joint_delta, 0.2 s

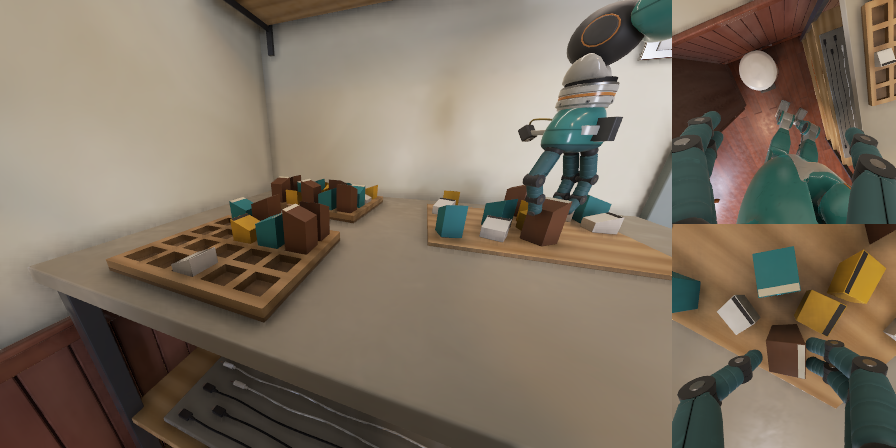R joints 101 120 -95 109 -77 71 -72, 359 -532 878, 0 0 -100, -17 -99 0, 45, tips 0 -32 146, 12 31 147, -12 31 147. L joints 126 91 -59 136 -51 100 11, 300 220 1074, 1 0 -100, 38 -93 0, 126, tips 0 75 145, 12 -74 147, -12 -74 147. Torso joints 408. Base. Head -26 20. Camera 183 -41 977, 85 -41 -34, -44 -90 0

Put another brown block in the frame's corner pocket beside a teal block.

R492496495504489485508501t500501500i500499500m500500500 B500500500
